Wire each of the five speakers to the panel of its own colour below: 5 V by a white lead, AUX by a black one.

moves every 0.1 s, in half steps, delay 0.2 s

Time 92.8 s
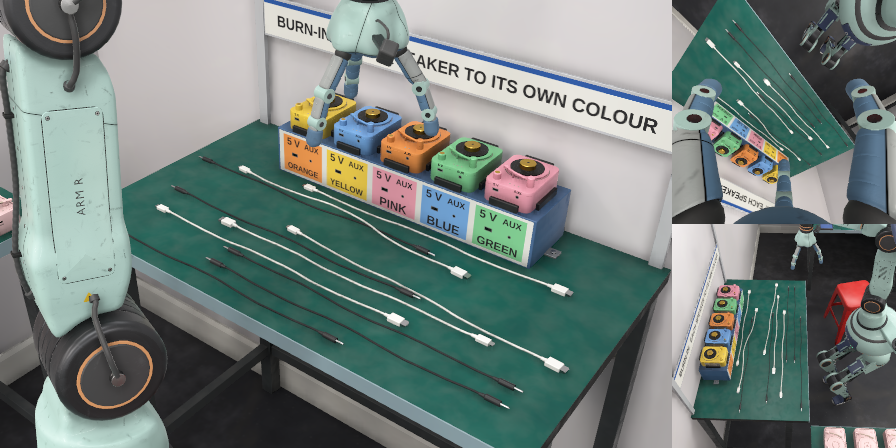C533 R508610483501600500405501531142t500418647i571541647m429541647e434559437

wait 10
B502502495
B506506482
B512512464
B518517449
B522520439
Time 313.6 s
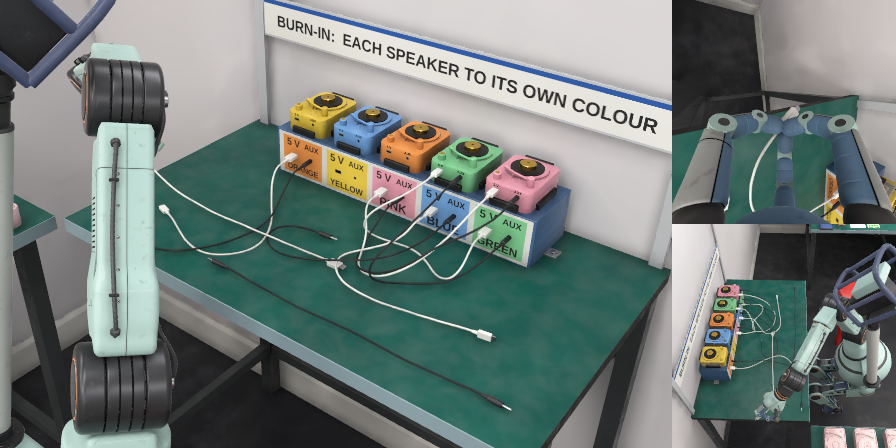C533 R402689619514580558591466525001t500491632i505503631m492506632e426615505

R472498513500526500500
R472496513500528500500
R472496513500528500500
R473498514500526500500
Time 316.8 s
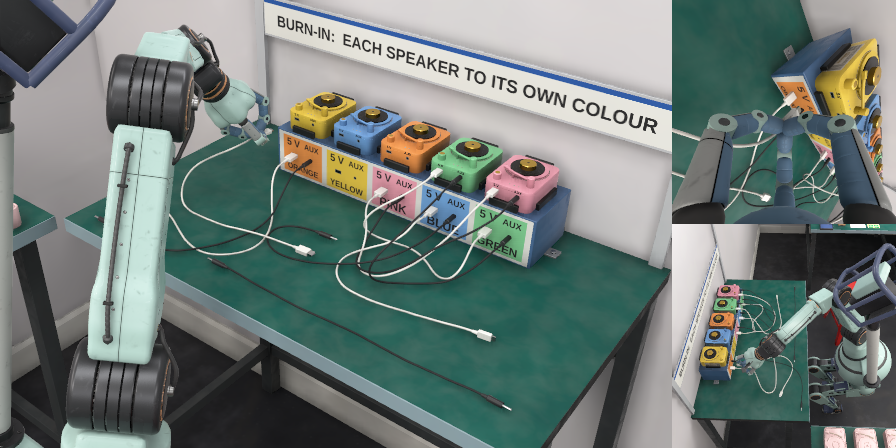C533 R466675603542579545591462482000t500491632i505503631m492505633e441608490

R524506527511496492500
R520504525508498494500
R512502516
hold
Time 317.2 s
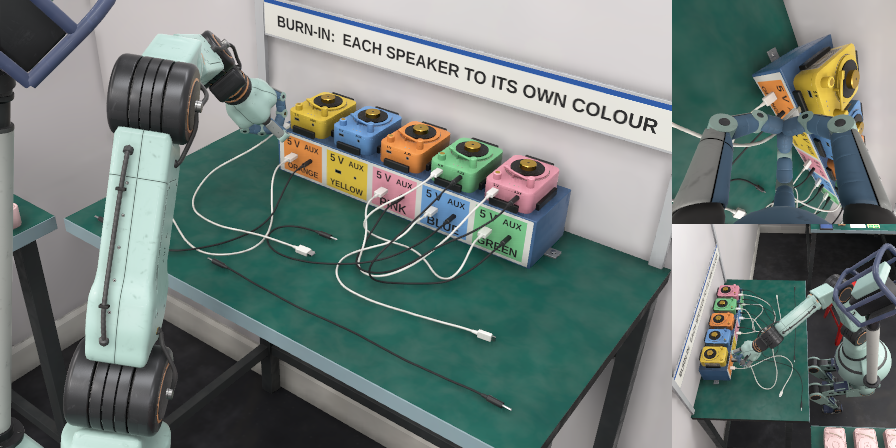C533 R473675607544573552589458483000t500491633i505503631m492506633e442608490

hold
hold
R500502500497492495500
R501502502493484493500
R505500506494488495500
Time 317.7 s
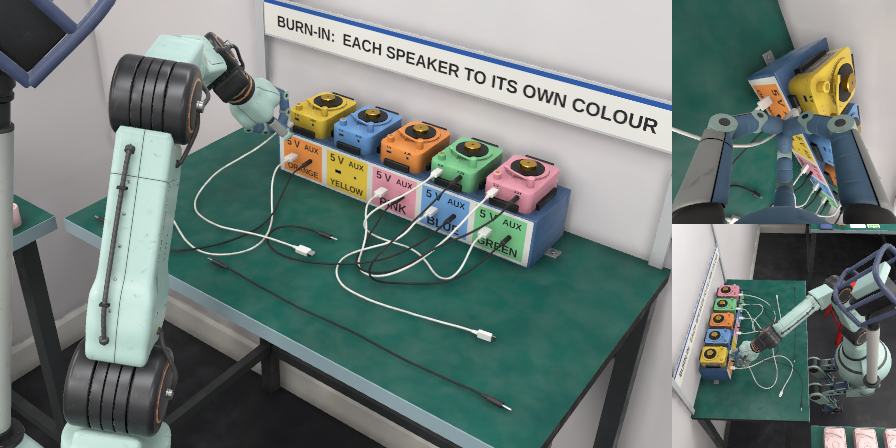C533 R473675608544573553589458484000t500491633i505503631m492506633e442608490

R508500511496494498500
R508500511
R506500508
R505500506
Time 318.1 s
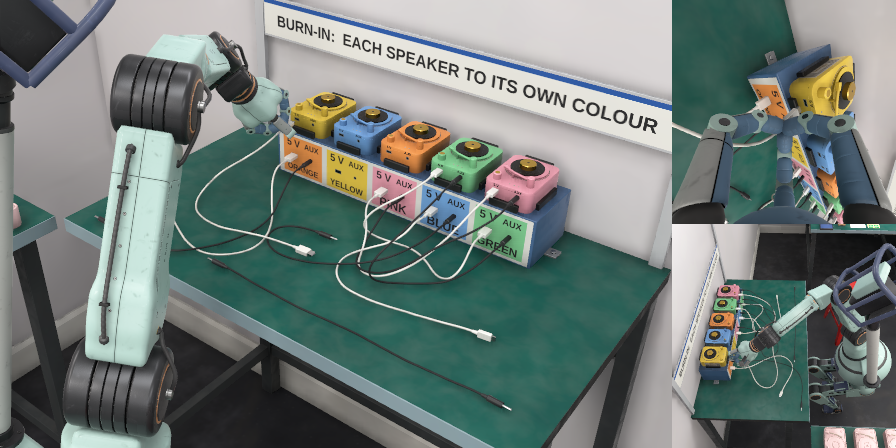C533 R475676609542574553589454493000t500491633i505503631m492506633e443609492

R505500506
R505500506
hold
R502500503500506500500
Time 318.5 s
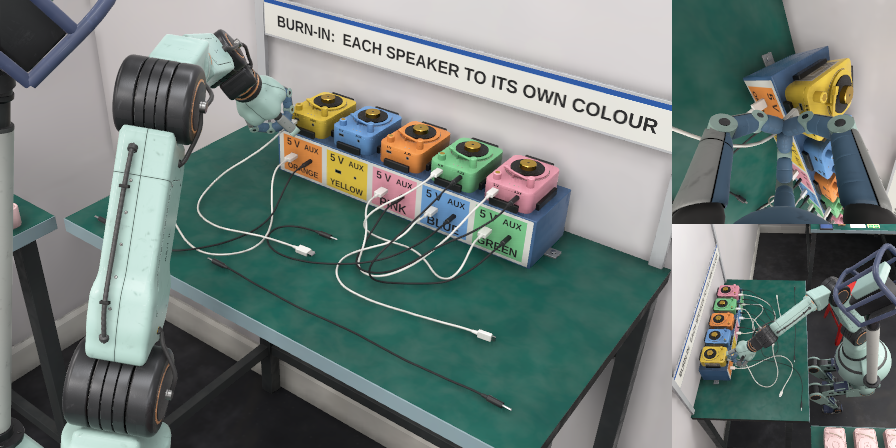C533 R476676611542574553589454493000t500491633i505503631m492506633e443610493

R501500504502512499500
R499500506502514499500
R497500507500512500500t500505497i496498497m506496496
R499500506500510500500i495497497m507495495
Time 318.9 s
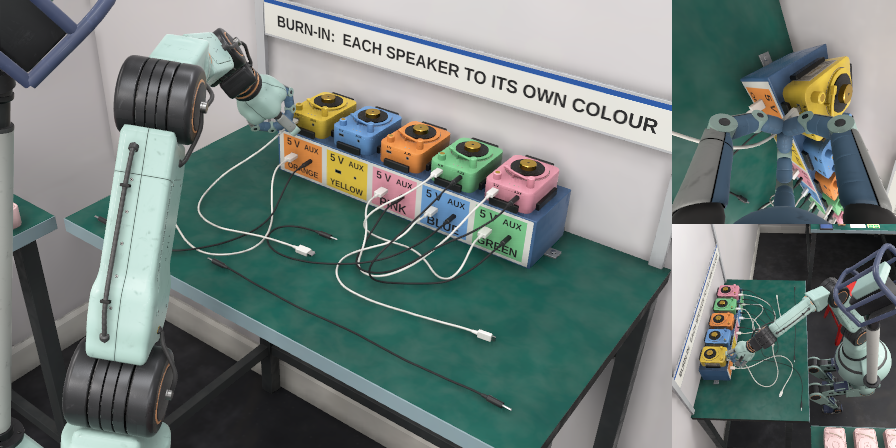C533 R476675611545573551588454488000t500491633i505503631m492505633e442611495

R499500506499508498500t500506496i495497496
hold
R502500503500502500500
hold
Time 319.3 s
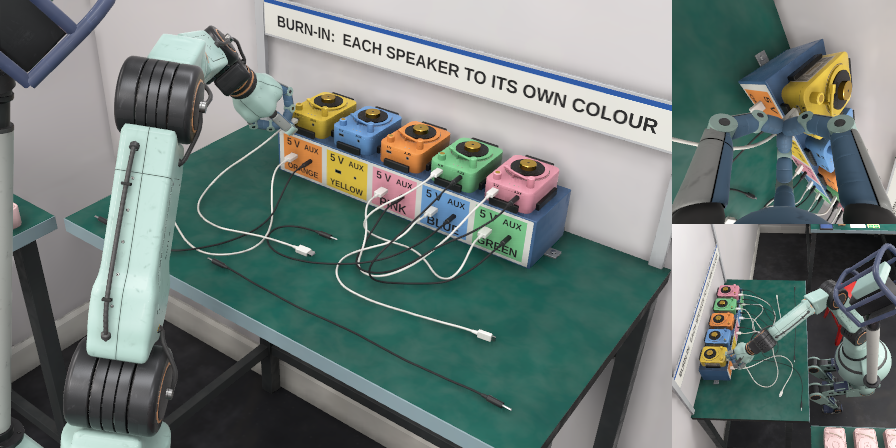C533 R475675612549573547587454482000t500491633i505503631m492505633e442612497

R501502502
R501502502
hold
hold
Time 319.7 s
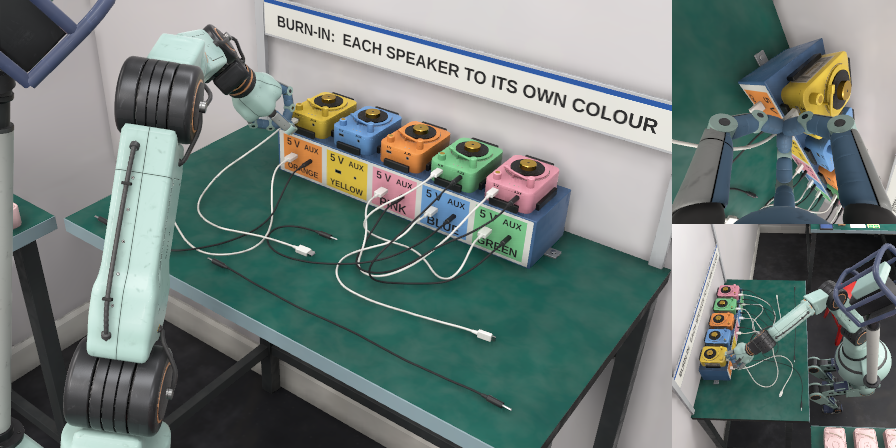C533 R475675612549573547587454481000t500491633i505503631m492505633e442612497

Rt500507496i493496495m509494493
R502502503t500511492i488493490m514491488
R505502506t500513490i486491487m517490485
R509502509
R510500510
